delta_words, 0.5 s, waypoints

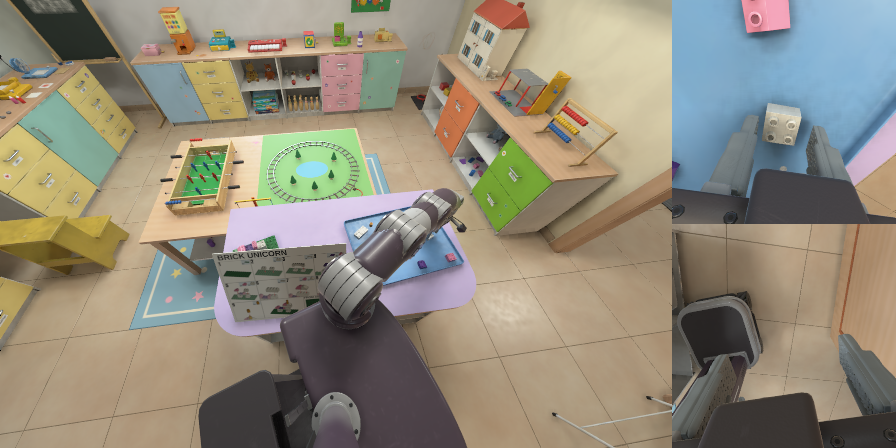R 527 643 -302, 0 100 0, 42 0 -91, 94. L 423 852 531, 1 100 1, 84 -2 54, 45. Base. Head 65 56. Camera 1674, 0 83 56, 100 0 0

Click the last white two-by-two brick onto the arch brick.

R away 1 L left 1 down 19 near 1 tipaway 0 B500500500
